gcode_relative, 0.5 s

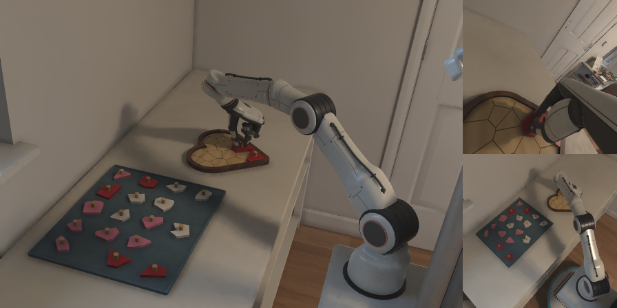R 594 -481 823, 1 -3 -100, -69 -72 1, 3, tips 21 48 177, 23 82 179, 9 63 92, -15 60 81, -31 59 74. Base. Camera 157 1191 1775, 24 -83 -50, -95 -31 7

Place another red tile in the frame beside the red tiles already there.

G91 G1 X9.3 Y53.9 Z44.8 A0.2 B0.1 C5.3 S5.7
M100 (thumb) -0.2 -0.6 -0.6
M100 (index) -0.8 5.5 -0.9
M100 (middle) 0.1 -1.9 7.9
M100 (ring) 0.3 -2.3 6.3
M100 (little) -0.2 -3.1 5.5
